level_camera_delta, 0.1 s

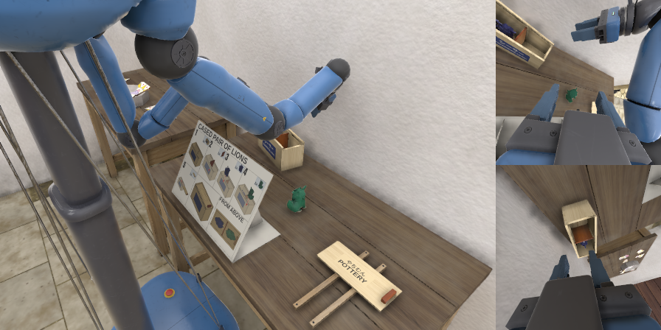R 214 538 1100, -27 86 43, -93 -11 -36, 40. L 23 466 990, 77 64 5, 48 -52 -71, 72. Base. Camera 803, -1 57 82, 100 2 0

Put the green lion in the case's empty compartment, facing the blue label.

R503501498500500500500 L503501498500500500500 B507491445
